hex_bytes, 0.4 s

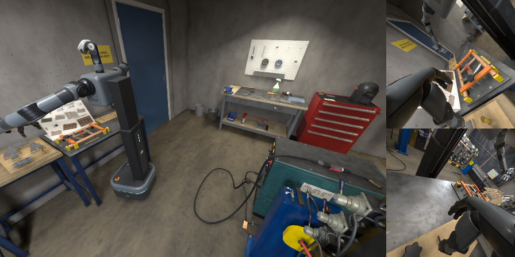R -962 740 1686, -7 100 0, 12 1 -99, 63, tips 17 7 124, 27 87 125, 6 87 125, -16 88 121. L -1221 628 910, -18 94 29, -35 21 -91, 80, tips 17 1 124, 28 -95 125, 6 -95 125, -17 -95 121. Base. Camera 822, 2 53 85, 100 -3 0

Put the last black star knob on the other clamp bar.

8D750587D7F28CC73656E8008008008008008008008008008008008008008008008008008002B5800800800800800800800800800800800800800800800
